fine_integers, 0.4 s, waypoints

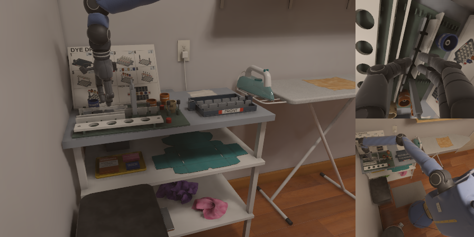R 540 -1020 86, -2 -20 -98, 12 -97 19, 12, tips 0 -18 176, 15 17 178, -15 17 178. Base. Camera 619 -34 402, -34 -86 -39, -93 37 0
53967,-102000,8629,29402,1711,-493,1196,0,-1770,17641,1517,1679,17832,-1517,1673,17805,0,0,0

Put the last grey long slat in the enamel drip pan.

53848,-102015,7207,29167,-2049,-328,1212,0,-1773,17678,1517,1647,17817,-1517,1683,17800,-2,2,-4
